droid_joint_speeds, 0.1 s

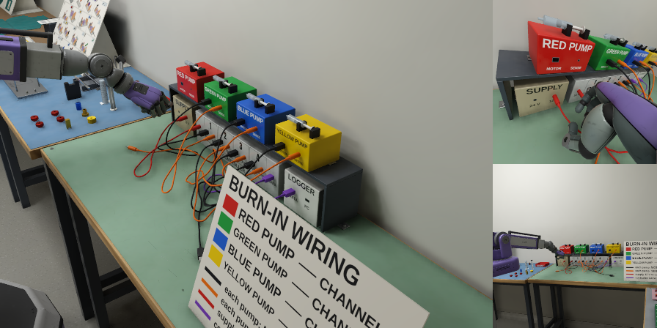R joints -14 76 66 -15 -33 53, 711 160 898, 18 32 -93, 92 -39 5, 6, tips 17 30 104, 18 66 105, 6 36 87, -8 31 78, -19 32 71. Torso joints 704. Base. Camera 730 -1240 1530, 15 85 -51, 98 -18 -1

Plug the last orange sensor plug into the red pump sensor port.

[0.20, 0.01, -0.030, 1.10, -0.07, -1.55, 0.94, 0.000, 0.000, 0.000, 0.000, 0.000, 0.000, 0.000, 0.000, 0.000, 0.000, 0.000, 0.000, 0.000, 0.000, 0.000, 0.000, 0.000, 0.000, 0.00]
